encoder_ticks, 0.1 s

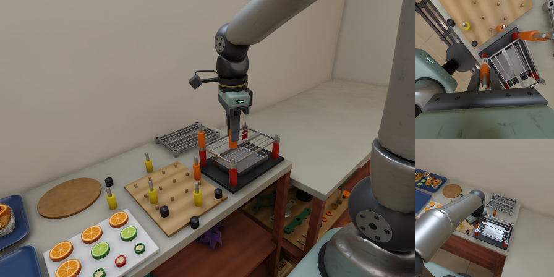R joints 7 -1 5 123 0 59 -63, 396 -13 179, 0 0 -100, 87 -49 0, 20. Torso joints 485. Base. Camera 0 391 471, 69 -55 -47, -65 -76 -5
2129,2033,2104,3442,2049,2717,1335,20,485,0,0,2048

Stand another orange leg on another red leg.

2129,2044,2103,3453,2048,2695,1335,0,485,0,0,2048
